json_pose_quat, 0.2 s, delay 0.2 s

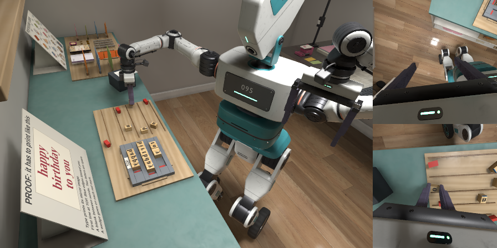R 267 -548 50, 0 0 -100, 61 79 0, 29. L 280 265 335, 0 0 -100, 0 -100 0, 128. Base. Camera 928 330 779, -61 -48 -63, -64 76 5
{"right": {"position": [0.267, -0.548, 0.050], "rotation": [0.002, 0.324, 0.946, -0.001], "gripper": 0.029}, "left": {"position": [0.280, 0.265, 0.335], "rotation": [0.000, 1.000, 0.000, 0.001], "gripper": 0.128}, "base": [0.000, 0.000, 0.000]}

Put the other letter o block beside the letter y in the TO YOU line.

{"right": {"position": [0.291, -0.496, 0.089], "rotation": [0.002, 0.410, 0.912, 0.000], "gripper": 0.000}}
